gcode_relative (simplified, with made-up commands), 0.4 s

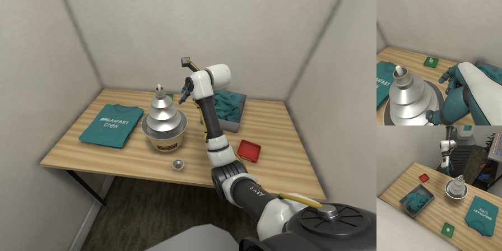R 605 -234 341, 28 50 -82, 88 -48 0, 42, tips 15 8 124, 15 86 126, 6 44 75, -10 40 66, -22 40 59. Base. Head -23 46. Camera 67 -35 750, 64 -27 -72, -39 -92 0

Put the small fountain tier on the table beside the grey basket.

G91 G1 X35.2 Y34.9 Z23.6 A3.7 B-1.8 C-5.1 S42.1
